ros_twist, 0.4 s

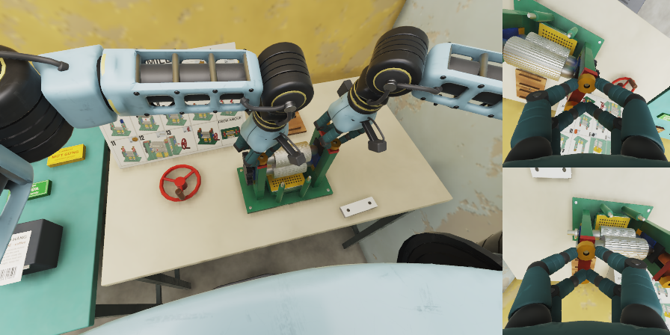R 394 -271 227, 21 3 -98, -10 99 1, 19, tips 17 -18 130, 19 18 131, -19 5 126, -19 -5 126. L 392 -97 227, 19 9 -98, -42 91 0, 19, tips 20 18 130, 19 -17 131, -19 -5 126, -19 4 126. Base. Camera 118 -18 652, 48 -11 -87, -23 -97 0

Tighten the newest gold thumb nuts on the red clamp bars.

right_twist: {linear: {x: 0.000, y: 0.000, z: 0.000}, angular: {x: 0.00, y: 0.00, z: 0.00}}
right_gripper: {position: 0.004}
right_thumb: {thumb_x: 0.000, thumb_y: 0.000, thumb_z: 0.000}
right_index: {index_x: -0.003, index_y: 0.000, index_z: -0.002}
right_middle: {middle_x: 0.000, middle_y: 0.000, middle_z: 0.000}
right_ring: {ring_x: 0.000, ring_y: 0.000, ring_z: 0.000}
left_twist: {linear: {x: 0.002, y: -0.001, z: 0.000}, angular: {x: 0.01, y: 0.00, z: -0.15}}
left_gripper: {position: 0.004}
left_thumb: {thumb_x: 0.000, thumb_y: 0.000, thumb_z: 0.000}
left_index: {index_x: 0.000, index_y: 0.000, index_z: 0.000}
left_middle: {middle_x: 0.000, middle_y: 0.000, middle_z: 0.000}
left_ring: {ring_x: 0.000, ring_y: 0.000, ring_z: 0.000}
cmd_vel: {linear: {x: 0.000, y: 0.000}, angular: {z: 0.000}}
